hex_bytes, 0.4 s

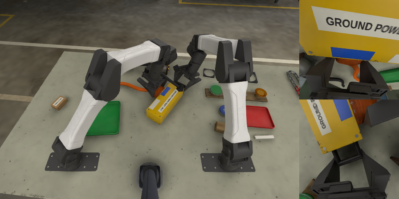R 150 618 513, -32 91 -27, -69 -2 73, 63. L 39 612 479, -16 98 13, -65 -1 -76, 70. Camera 635, 0 82 58, 100 0 0

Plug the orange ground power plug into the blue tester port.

7AD84C7F47A87E98A64DD7F78148037D27F8767365
